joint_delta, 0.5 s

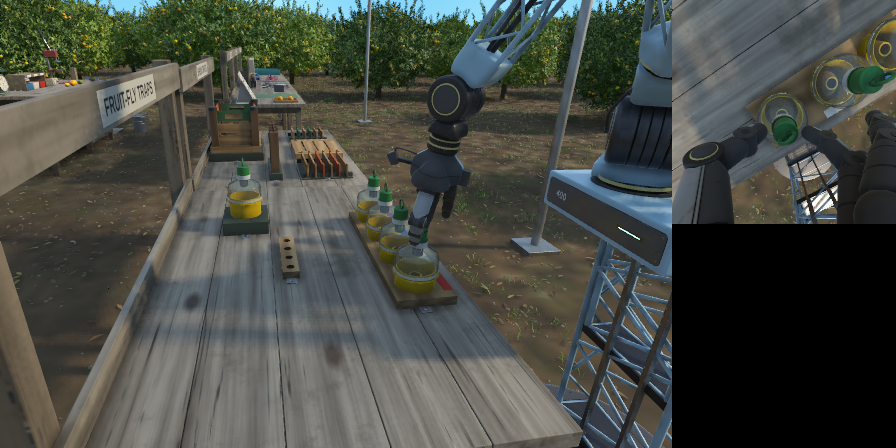R joints -54 28 -62 141 47 25 74, 491 -36 157, 11 -12 -99, -52 -85 5, 46, tips 0 -35 175, 30 110 168, 0 34 178, -30 111 167. Torso joints 544. Base. Camera 757 779 518, -10 -92 -39, -100 10 1

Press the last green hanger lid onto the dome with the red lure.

R402466388486393553589501t500498500i500514490m500499500r500513490 B500500500
